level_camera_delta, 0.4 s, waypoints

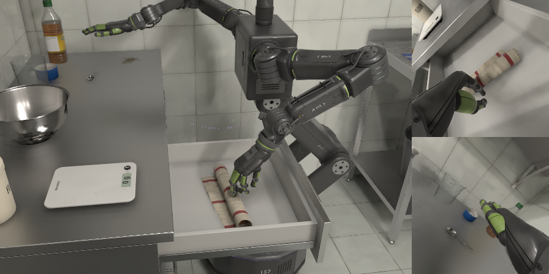R -410 540 1638, -47 88 -3, -88 -47 -9, 29, tips 56 104 74, 27 143 97, 4 153 102, -18 145 97, -40 123 85. L 128 749 983, 17 99 2, 97 -17 19, 16, tips 15 -39 124, 21 -59 125, 4 -80 125, -12 -103 121, -28 -67 109. Base. Camera 1572, 0 51 86, 100 1 0

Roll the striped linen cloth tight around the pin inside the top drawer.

R500500499500501499501t500500500i499500500m500500500r500501500l500499501 L481503496500500498499t500500500i500500500m500500500r500500501l500500500 B500500500
